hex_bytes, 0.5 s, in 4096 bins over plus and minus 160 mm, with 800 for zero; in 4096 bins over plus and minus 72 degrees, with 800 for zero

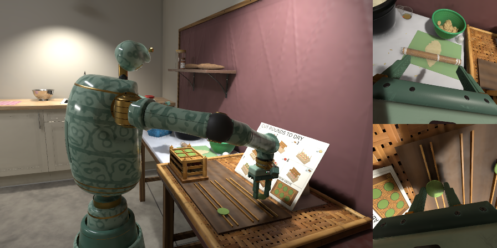R 311 477 904, -1 100 -1, -94 -1 -35, 42. L -61 360 1586, 70 64 31, 40 1 -92, 110. Base. Camera 563, 1 21 98, 100 -3 0

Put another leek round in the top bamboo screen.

4DC96468D8008008009F8800800800800800800000800800800
